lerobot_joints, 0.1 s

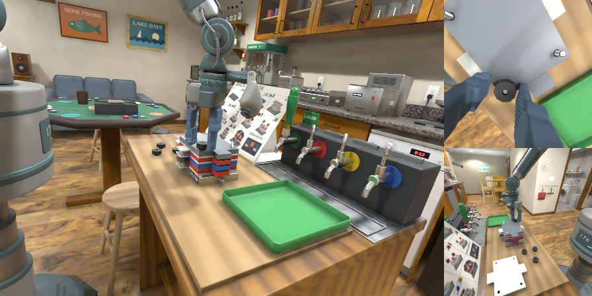R joints 35 47 94 0 39 111, 519 -338 118, 0 0 -100, 57 -82 1, 41. Torso joints 258. Camera 228 -828 295, 53 79 -30, 84 -53 10
{"j1.pos": 34.6, "j2.pos": 46.6, "j3.pos": 94.2, "j4.pos": -0.1, "j5.pos": 38.7, "j6.pos": 110.8, "grip.pos": 46, "t1.pos": 258.1}

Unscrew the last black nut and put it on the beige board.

{"j1.pos": 35.3, "j2.pos": 46.0, "j3.pos": 95.5, "j4.pos": -0.3, "j5.pos": 37.9, "j6.pos": 139.2, "grip.pos": 46, "t1.pos": 258.1}
